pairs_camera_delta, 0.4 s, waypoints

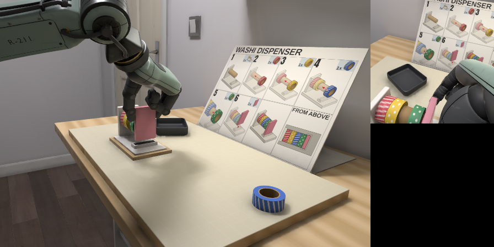R -89 -23 648, -27 74 61, 84 -12 52, 28, tips 19 23 149, 20 86 150, 8 53 76, -13 50 68. Camera 263, 3 -96 -27

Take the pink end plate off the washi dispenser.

position x=+25 y=-3 z=+1 grip=-15 thumb thumb_x=+1 thumb_y=+21 thumb_z=-4 index index_x=+3 index_y=-20 index_z=-5 middle middle_x=+0 middle_y=+1 middle_z=+0 ring ring_x=-1 ring_y=+1 ring_z=-1
